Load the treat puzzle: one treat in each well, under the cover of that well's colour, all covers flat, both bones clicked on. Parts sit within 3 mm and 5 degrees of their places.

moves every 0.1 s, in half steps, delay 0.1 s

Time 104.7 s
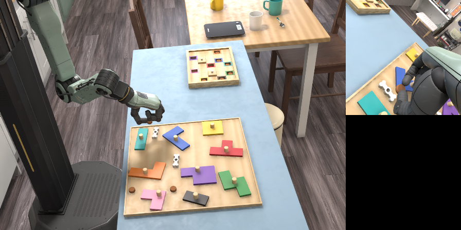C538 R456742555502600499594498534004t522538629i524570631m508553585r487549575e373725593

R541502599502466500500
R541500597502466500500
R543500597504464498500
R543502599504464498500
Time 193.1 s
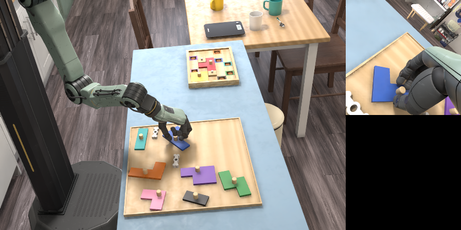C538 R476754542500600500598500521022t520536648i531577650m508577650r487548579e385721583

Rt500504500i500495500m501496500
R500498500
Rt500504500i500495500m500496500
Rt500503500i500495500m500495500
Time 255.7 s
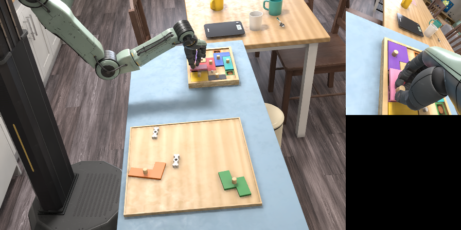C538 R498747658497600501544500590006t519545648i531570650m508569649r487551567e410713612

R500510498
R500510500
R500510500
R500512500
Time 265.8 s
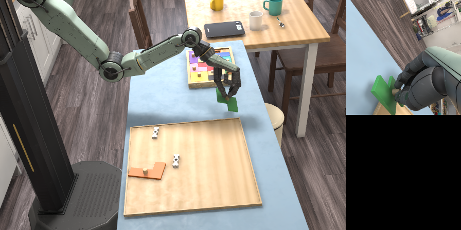C538 R530736586501591459600500503001t519543649i531565651m508562650r487551568e417709604

R507500608502504500500
R505500608
R505500606500502500500
R505498606500502500500
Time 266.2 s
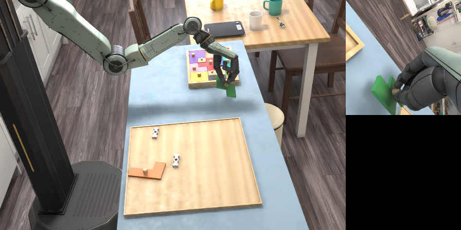C538 R531736610500591459600500500001t519543649i531565651m508562650r487551568e420707614

R507498608500502500500
R507502608500504500500
R505506602
R505512598502502500500
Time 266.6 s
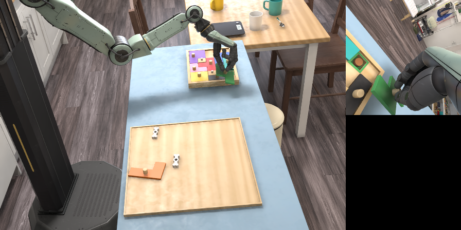C538 R532736634499591459600500498001t520543649i531565651m508562650r487551568e423702626

R503524584
R504536572502502500500
R504542548
R502538524
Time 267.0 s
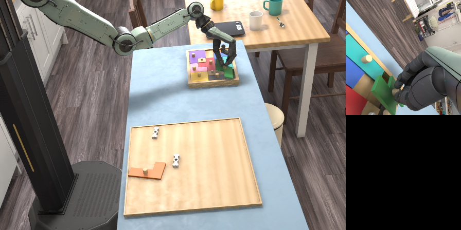C538 R533744650498591459600500496001t520543649i531566651m508561650r487551568e426697634

R499524506
R498508500t499506498i499494498m500499499
Ri499495498
R500506500r500500501
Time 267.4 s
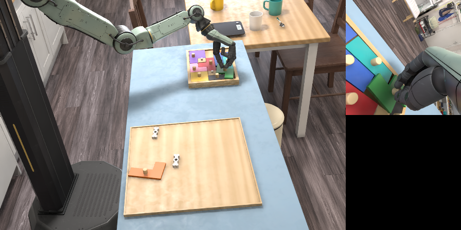C538 R533746651499591460600500496000t520544648i531565650m508561649r487551568e426697634

Rr500499502
Rr500499503
R500504500500498500500
R500504500500494500500
R498504500500492500500
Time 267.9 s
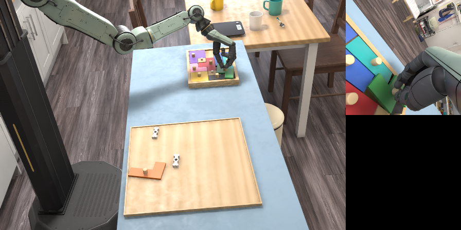C538 R533746651500591460600499498000t520544648i531565650m508561649r487550571e425698634

R498504498500492500500
R498504498500492500500
R498504498500492500500
R500504498500492500500
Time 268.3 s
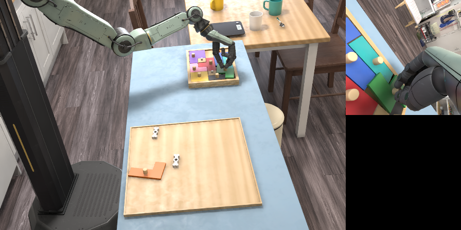C538 R533746651503591459600499504000t520544648i532566650m508561649r487550571e424699632

R500504498502492500500
R500504498502492500500
R500504498500492500500
R498508498500494500500
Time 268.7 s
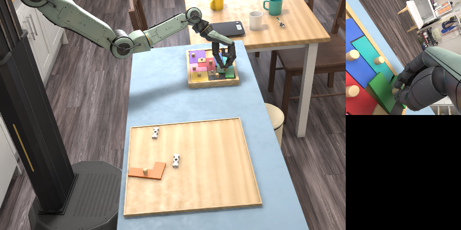C538 R533746651506592460599498510000t520544648i532566650m508561649r487550571e422701631

R498512498
R498516498500498500500
R502502500
R500500500500500502500
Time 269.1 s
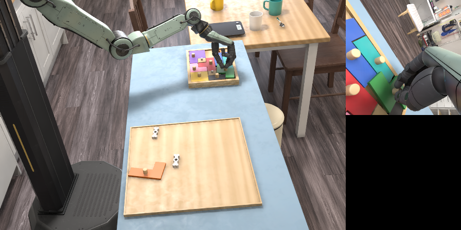C538 R533746651507592460599498512000t520544648i532566650m508561649r487550571e422701631

hold
hold
hold
hold
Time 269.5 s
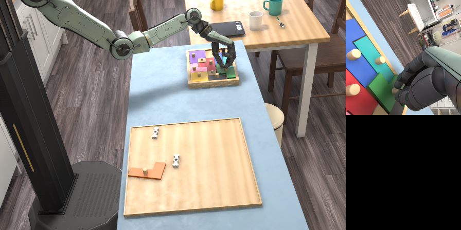C538 R533747651506592461599498511000t519545648i531565650m508561649r487550571e422701631

R500492498t501504499i498494498
R500484498
R500488498r500500499
R500494500
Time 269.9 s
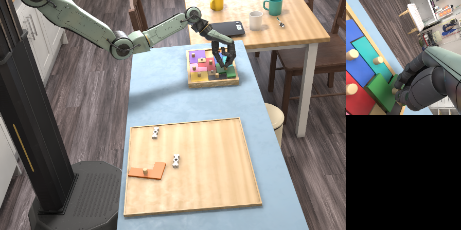C538 R533745651506592461599498511000t519545648i531565650m508561649r487550571e422701631

hold
hold
R500500500
R500500500498502502500
R500500500496502504500
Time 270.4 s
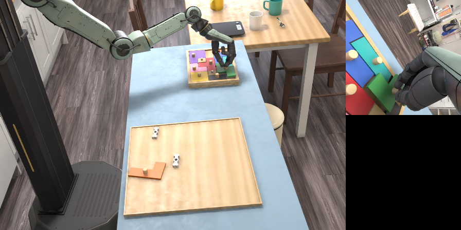C538 R533744651505591460599499511000t519545648i531565650m508561649r487550570e423701631

R502502502496500504500
R502502500497500506500
R502500500
R502500500498500504500
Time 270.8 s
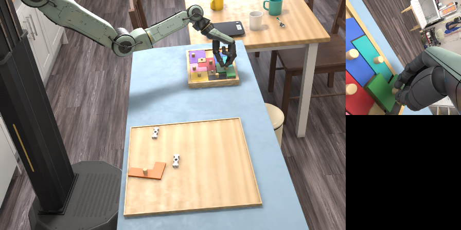C538 R533745651502591458599503510000t519545648i531565650m508561649r487550570e425699632

R500506500498500504500
R500510500
R500510500
R500510500t502504499
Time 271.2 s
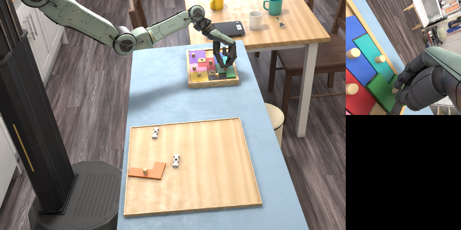C538 R533747651500590457599505510000t519545648i531565650m508561649r487550570e426698633

R500512500
R500510500
R500504500
hold
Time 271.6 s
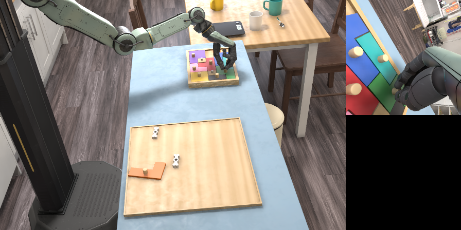C538 R533748651500590457599505510001t520544648i531566651m508561649r487550570e426698633

hold
Rt501503499i499496499
Rt500501500i500499500m500499500
Rt500499500i500501500m500501500
hold
Rt500499500i500501500m500502500
Rt500498500i500501500m500502500
Rt500496500i499504499m500505500
Rt500491500i500511500m500512500r500499504
Rt500490500i499512499m500514500r500499506
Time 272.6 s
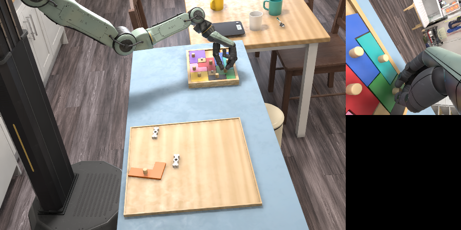C538 R533749651500590457599505510011t519539648i531571650m508568649r487550571e425698633

Rt500494501i500506500m500509501r500499507
Rt500499501r500499505
Rt500502500i500498500r500499504
R500494500
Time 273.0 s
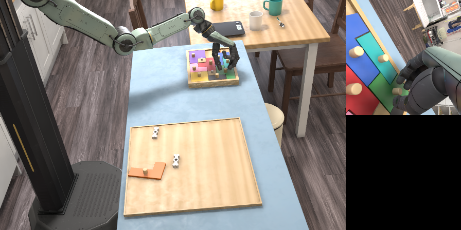C538 R533749651500590457599505510024t519534649i531577650m508577650r487548578e425698633

R498478498500502500500
R493464489500506500500t500501500
R479460462502514500500
R466464435502522500500
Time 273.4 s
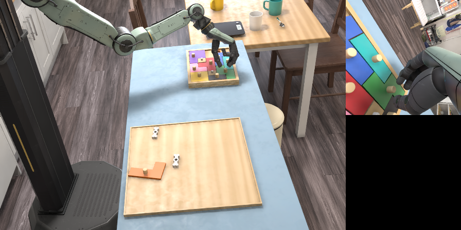C538 R531742647498591458600504505022t519536649i531576650m508577650r487548580e424699631

R457478417502528500500
R452490410504534500500
R452496408504536502500
R452498406502534502500
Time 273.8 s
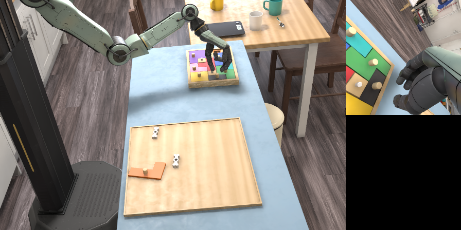C538 R520738628489592463598504481022t519536649i531576650m508577650r487548580e418706623

R450500406502534500500
R447502404502536500500
R449500404500536500500
R449500404500534498500
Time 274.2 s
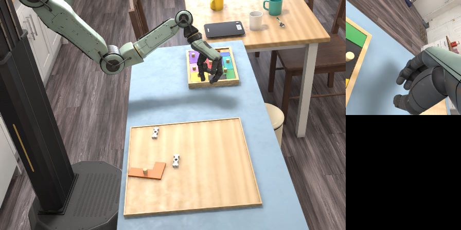C538 R509738607482593469590503456022t519536649i531576650m508577650r487548580e412712616

R450500406502534498500
R449500404502534500500
R447500404500534500500
R447502404500536498500
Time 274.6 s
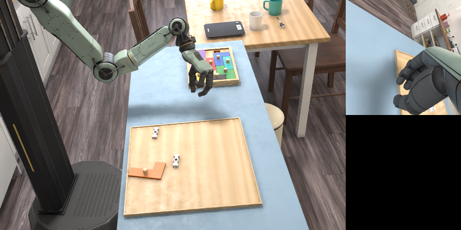C538 R498738587477594476576503435022t519536649i531576650m508577650r487548580e407715608

R449502404502536498500
R449500404502534498500
R447500404500534498500
R447500404498534498500
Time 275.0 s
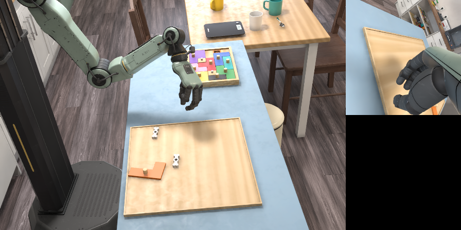C538 R486738566474595485556502417022t519536649i531576650m508577650r487548580e403717601

R448498406500534496500
R448500406500534496500
R447500404500534498500
R450500406498534498500
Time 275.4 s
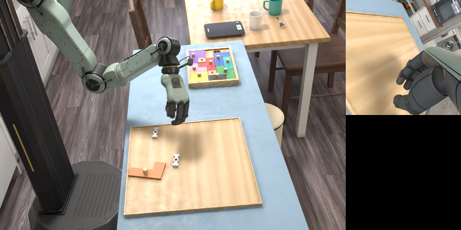C538 R474738545474596493532502405022t519536649i531576650m508577650r487548580e400718594

R450500406498534496500
R448500406498534496500
R448500406498534498500
R448502406498532498500
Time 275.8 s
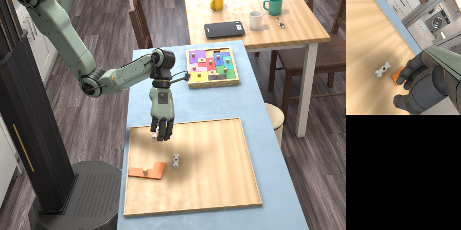C538 R463738524475597499506501400022t519536649i531576650m508577650r487548580e400717586

R450506410498532496500
R455514418498530496500
R460526429496526498500
R469534442496520498500
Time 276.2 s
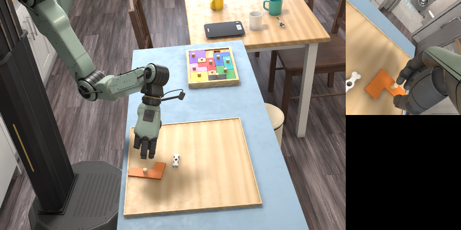C538 R453742506478598504483501401022t519536649i531576650m508577650r487548580e399715578

R483536465498512498500
R493530487
R498516498
R500504500498500500500
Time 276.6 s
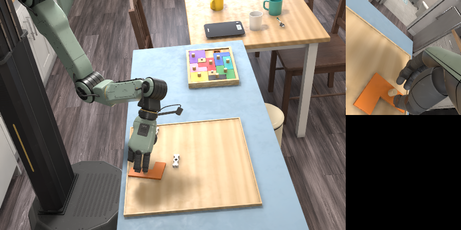C538 R450748501479598505478500402022t519536649i531576650m508577650r487548580e398716577

hold
hold
R502512500500500502500
R504524500
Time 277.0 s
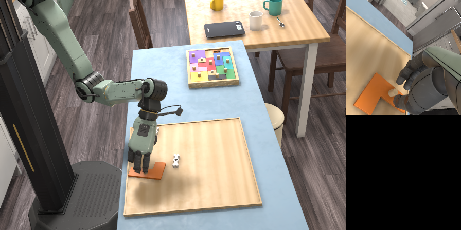C538 R450749501479598504478500403022t519536649i531576650m508577650r487548580e398716577

R504526500
R502522502
R500512502
R498504500
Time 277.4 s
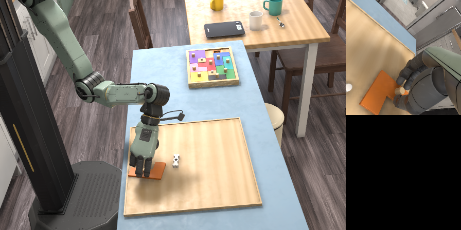C538 R451753501478598504478499403022t519536649i531576650m508577650r487548580e398716577

hold
hold
Rt500501500m500498500
Rt500504500i500497500m500494499
Rt500504500
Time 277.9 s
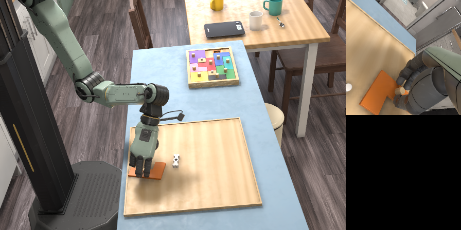C538 R451753501479598504478499403019t519537649i531576650m508574650r487548580e397716577

Rt500504500i500496500m500495500
Rt500504500i500496500m500496500
Rt500504500i500496500m500496500
Rt500499500i500495500m500495500
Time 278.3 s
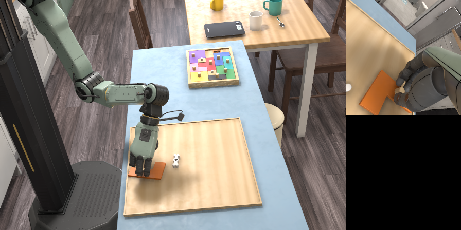C538 R451753501479598504478499403010t520541649i531572650m508569650r487548580e397716577

Ri500495500m500501500
Ri500495500m500501500
Ri500494500
Rt500502500i500499500m500499500
